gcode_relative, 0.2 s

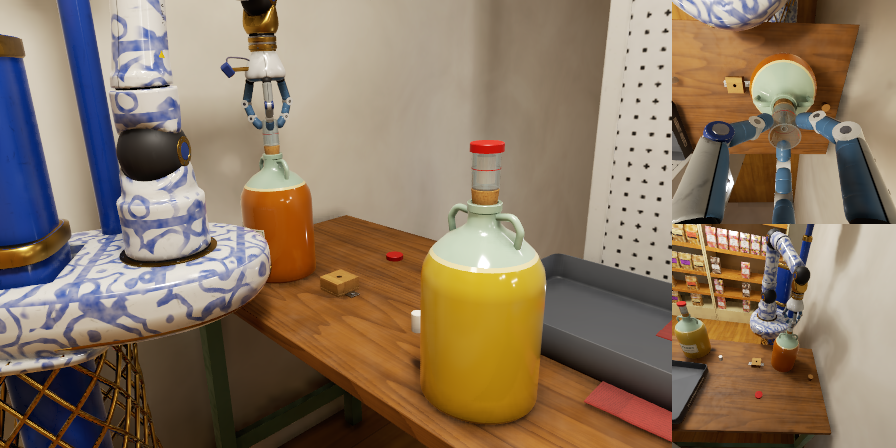R 262 278 1104, 0 2 -100, 0 100 2, 32, tips 0 -22 147, 21 12 147, -22 12 147. Base. Camera 205 -844 1208, 16 94 -30, 98 -19 -5

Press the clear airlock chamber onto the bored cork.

G91 G1 X0.0 Y0.0 Z0.0 A0.0 B0.0 C0.0 S31.1
M100 (thumb) 0.0 -4.8 1.4
M100 (index) 4.6 2.7 1.7
M100 (middle) -6.9 3.5 3.0
